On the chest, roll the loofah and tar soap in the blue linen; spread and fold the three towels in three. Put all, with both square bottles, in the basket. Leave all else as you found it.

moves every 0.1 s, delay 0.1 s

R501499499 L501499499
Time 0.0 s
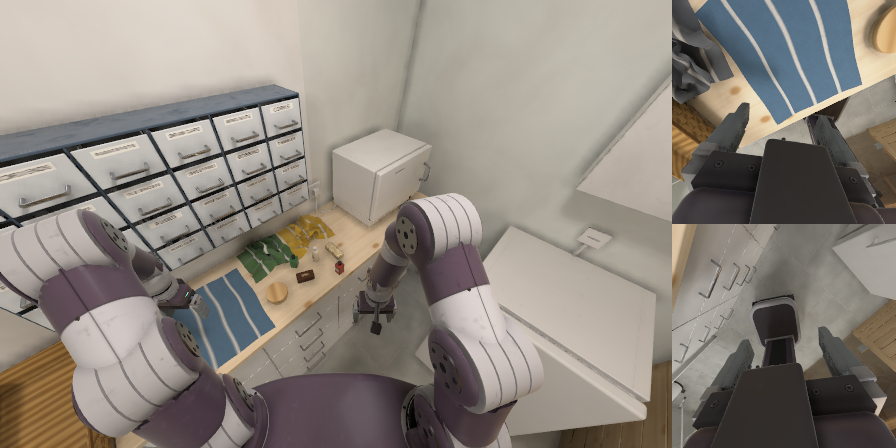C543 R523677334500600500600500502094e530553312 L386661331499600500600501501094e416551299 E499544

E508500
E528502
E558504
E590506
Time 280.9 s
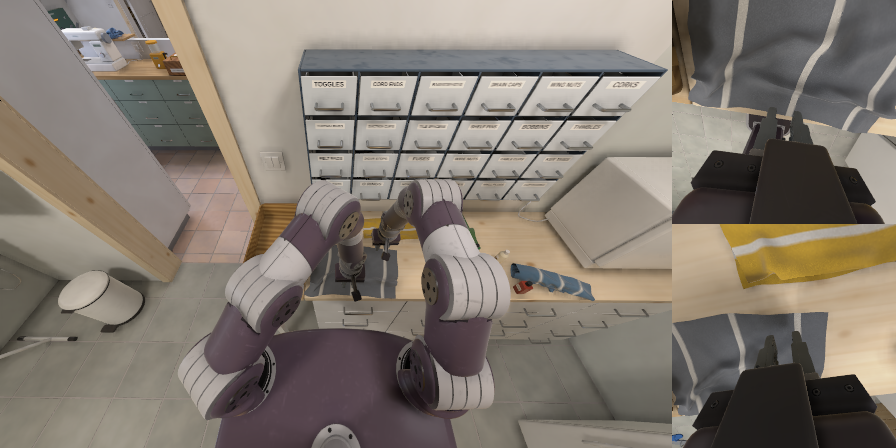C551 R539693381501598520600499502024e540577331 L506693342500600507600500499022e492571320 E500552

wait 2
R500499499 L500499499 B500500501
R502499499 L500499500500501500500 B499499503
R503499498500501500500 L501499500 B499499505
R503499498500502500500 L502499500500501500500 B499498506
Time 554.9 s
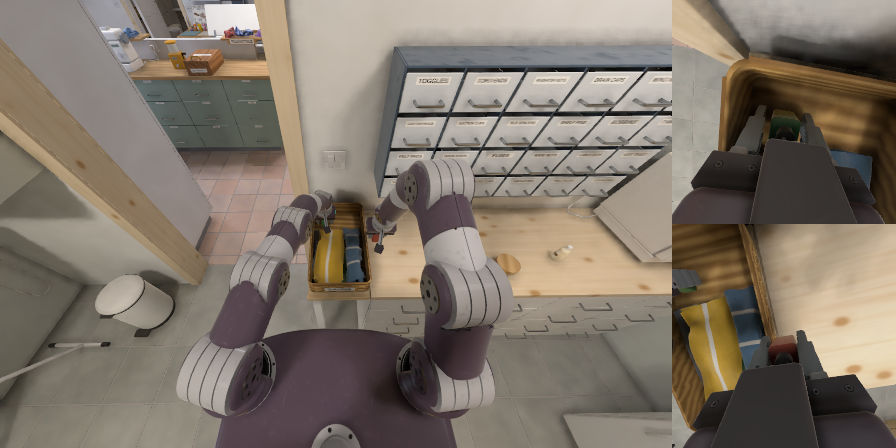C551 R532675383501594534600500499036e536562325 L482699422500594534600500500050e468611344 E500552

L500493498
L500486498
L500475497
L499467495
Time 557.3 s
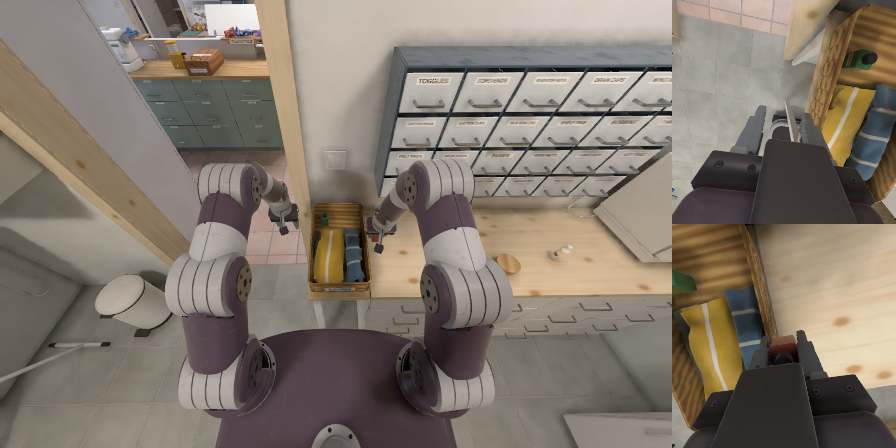C551 R531675384501594534600500499036e536562326 L449672393500598521600500501050e449568331 E500552

R479499506500499500500
R472500511
R470500514
R472499516
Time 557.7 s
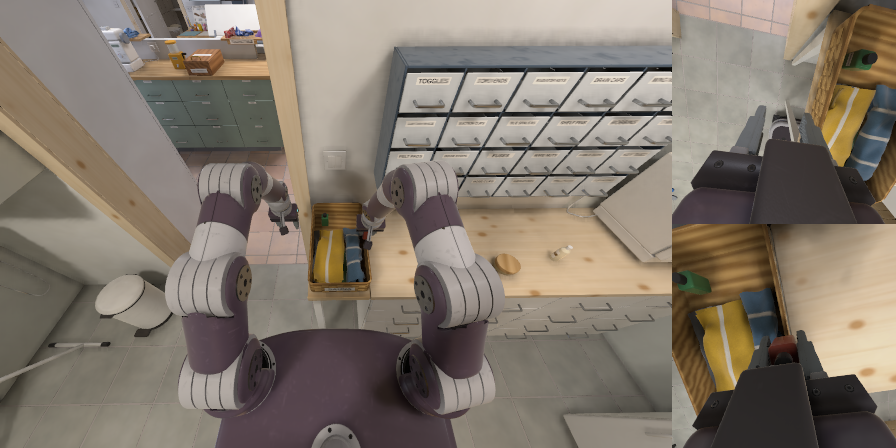C551 R520675389501594534600499500036e530565327 L449672393500598521600500501050e449568331 E500552

R476500517501499501500
R479500519
R481501522
R483502526
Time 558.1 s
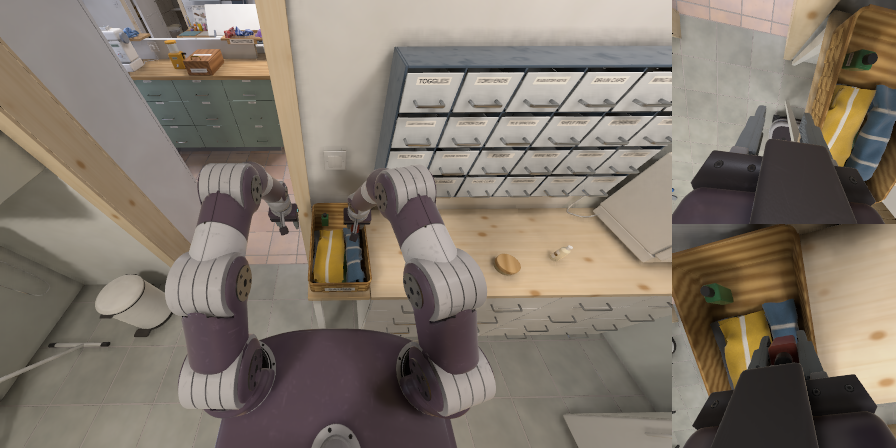C551 R511675396500594534600500500036e526569330 L449672393500598521600500501050e449568331 E500552

R485503529
R486504530
R489505529
R493507528
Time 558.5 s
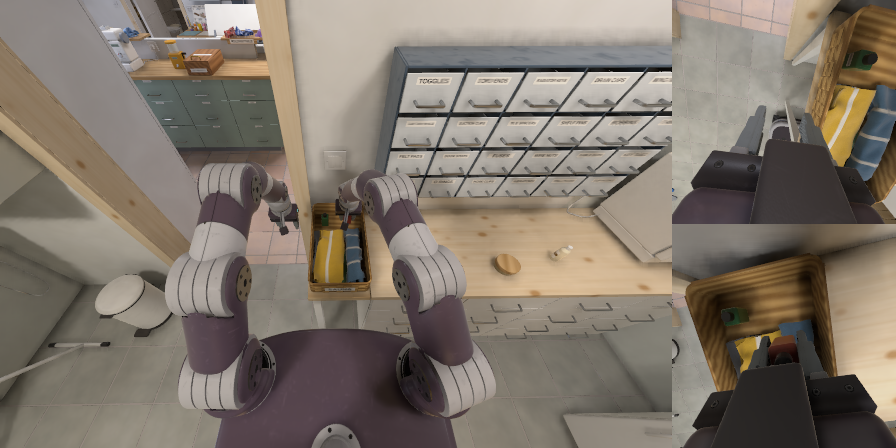C551 R504678410500594534600500501036e521582337 L449672393500598521600499501050e449568331 E500552

R495513526501500500500
R497519525
R499524520
R500527513
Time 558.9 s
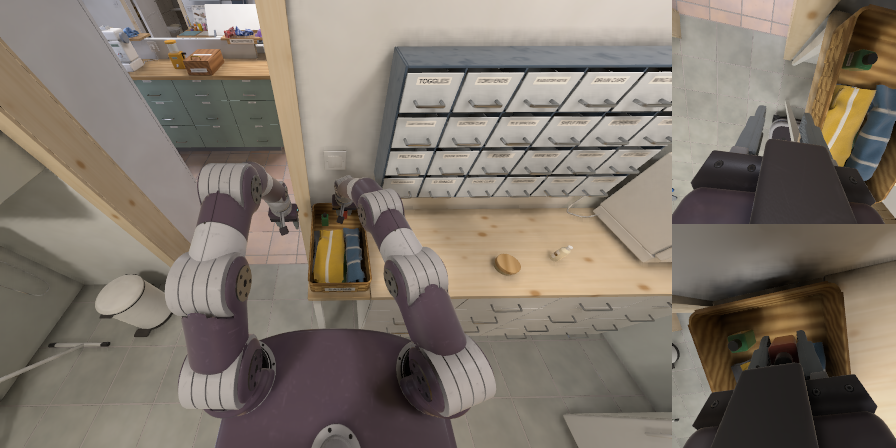C551 R502685420500594533600500500036e520594342 L449672393500598521600499501050e449568331 E500552

R500529506
R501529501
R502522499
R502515499
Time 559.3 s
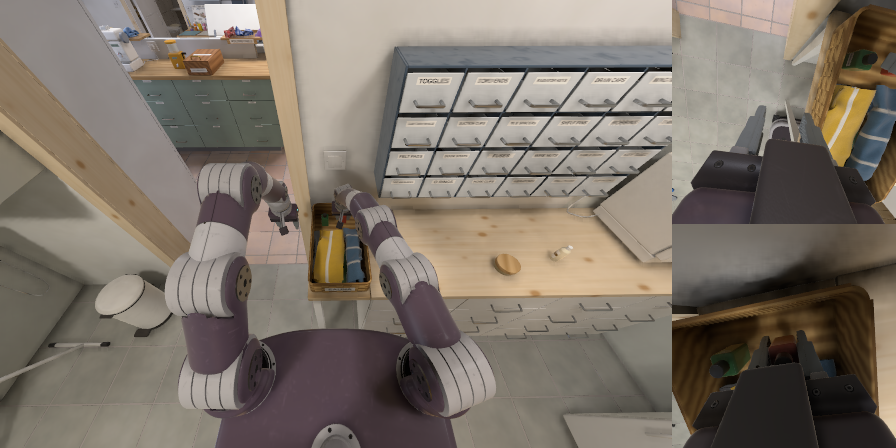C551 R501698423500594534600500501036e520610344 L449672393500598521600499501050e449568331 E500552

R501506499
hold
R501500498
hold
R501500498500500500514
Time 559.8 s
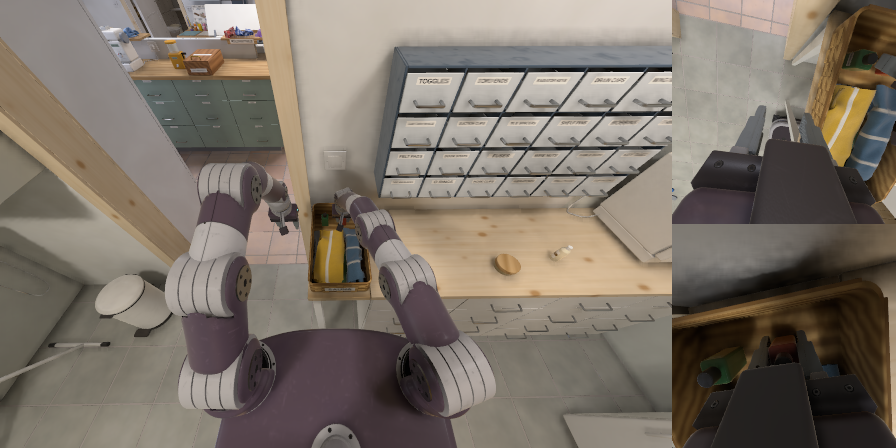C551 R501700423500594534600500501036e520614344 L449672393500598521600499501050e449568331 E500552

hold
hold
hold
hold
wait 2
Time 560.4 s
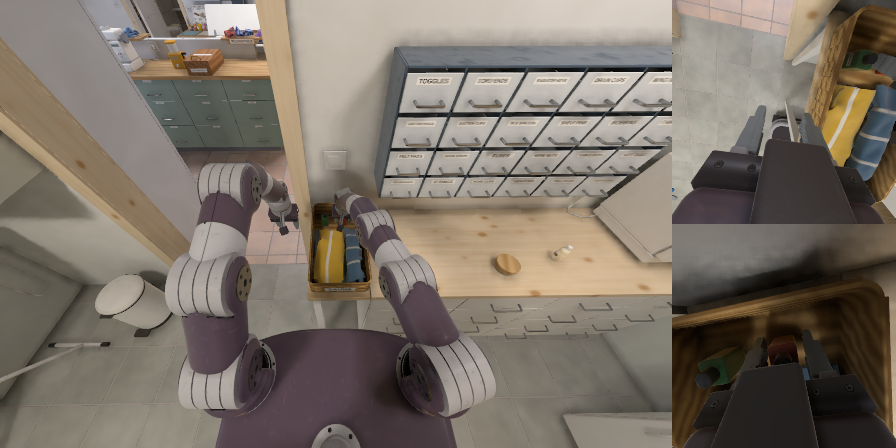C551 R502701423500594534600500501050e520614344 L449672393500598521600499501050e449568331 E500552

hold
R501498498
hold
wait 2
R500493498
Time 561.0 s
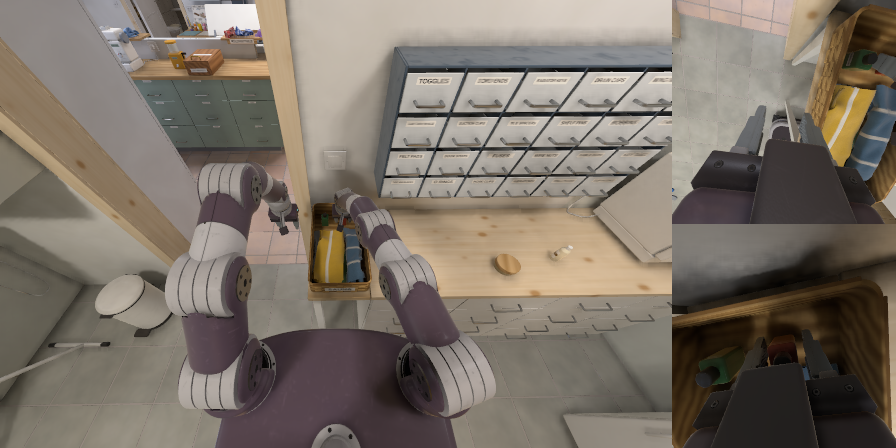C551 R502701423500594534600500501050e520614344 L449672393500598521600499501050e449568331 E500552

R500485498
R501474497
R501466494
R501463490
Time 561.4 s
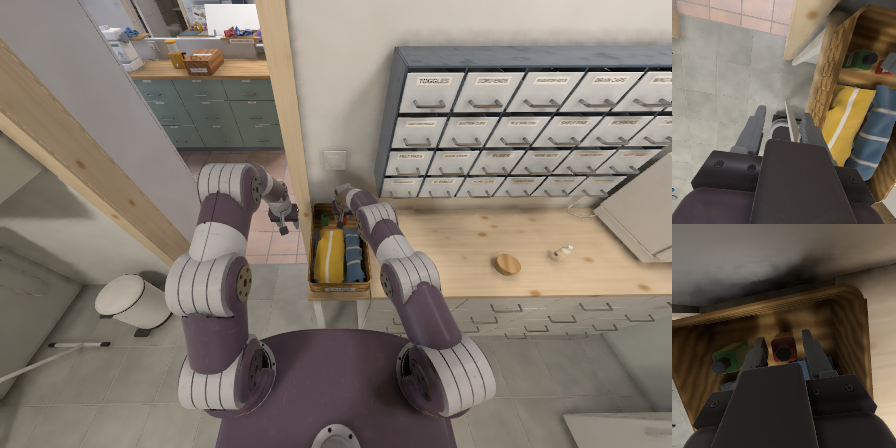C551 R502691422500594535600500501050e520603343 L449672393500598521600499501050e449568331 E500552

R502465485
R505470479498500500500
R509476473497500500500
R513482467496500500500
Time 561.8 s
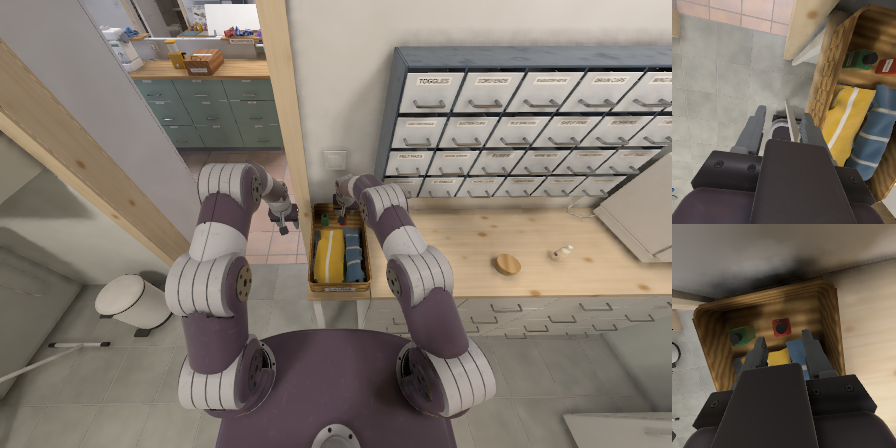C551 R503679415500594534600500501050e521589340 L449672393500598521600499501050e449568331 E500552

R516486463495500500500
R518489464495500500500
R519491465495500499500
R520493467495500499500
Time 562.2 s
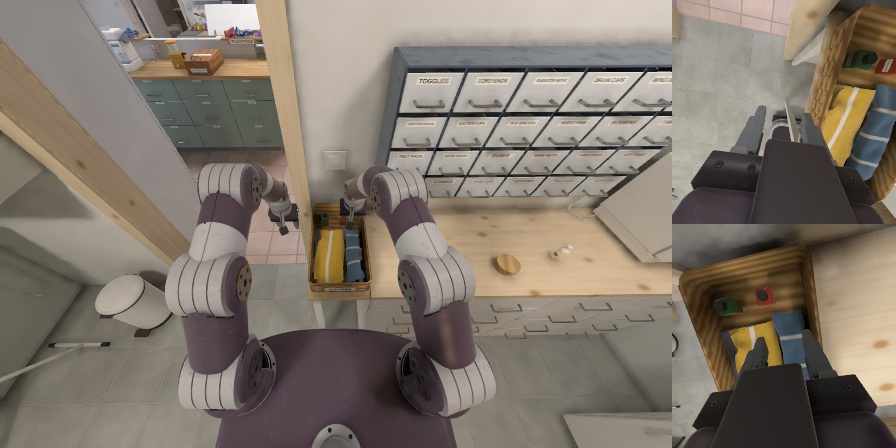C551 R510673401499596529600500501050e524574334 L449672393500598521600499501050e449568331 E500552

R522495468495500500500
R524496469496500500500
R525497470496500500500
R520498477
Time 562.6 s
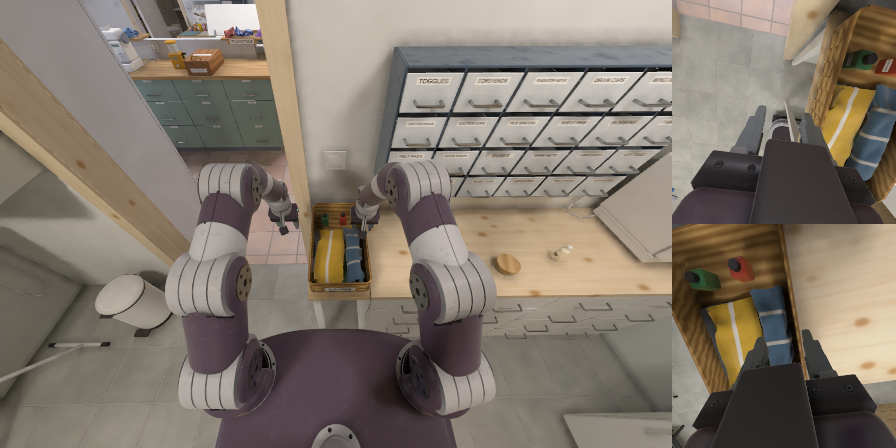C551 R521671386500597523600500501050e531563327 L449672393500598521600499501050e449568331 E500552

R514499485498501500500
R506499492
R502499496499500499500
hold
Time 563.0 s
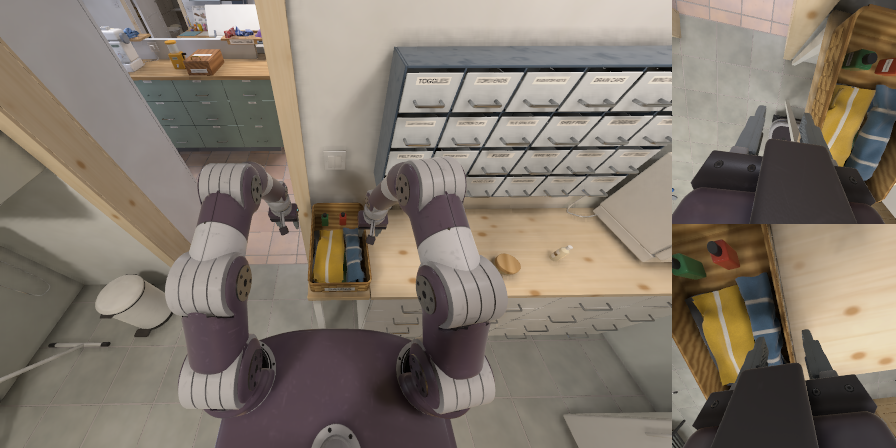C551 R524671383500598521600500500050e533561326 L449672393500598521600499501050e449568331 E500552

R500500499 L500499499
R501499498500500500504 L500498498500500500504
R503496494499500500500 L500496494499500500500
R505493489497500500510 L499493487498500500511
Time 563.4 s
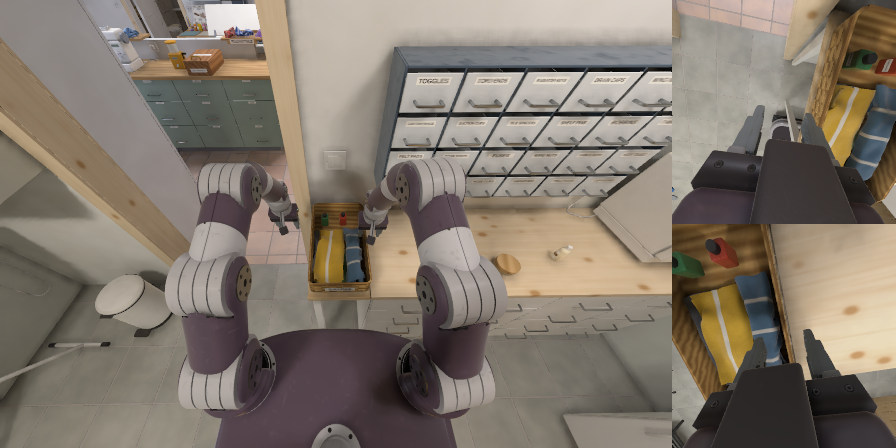C551 R525671382500598521600500501054e533561325 L449672393500598521600499501054e449568331 E500552

R509489481495500500500 L497488477495500500500
R513485473494500500511 L496484469493500500510
R515483470493500500500 L496482466493500500500
R516483469492500500511 L496482465492500500511
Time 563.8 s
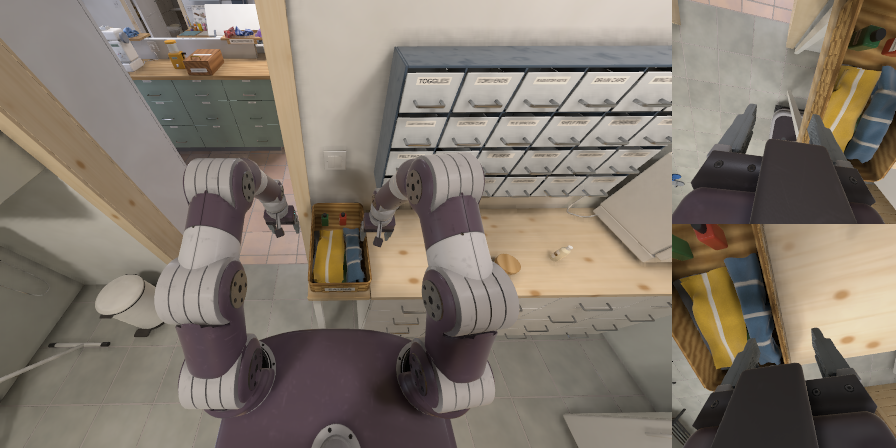C551 R529666373500599514600500501075e535556321 L448666382500599514600499501075e448562326 E500552

R515483469492500500500 L496482465492500500500
R514484471492500500504 L496483467492500500504
R511488478494500500500 L497487474494500500500
R508492486496500500500 L498491483496500500500
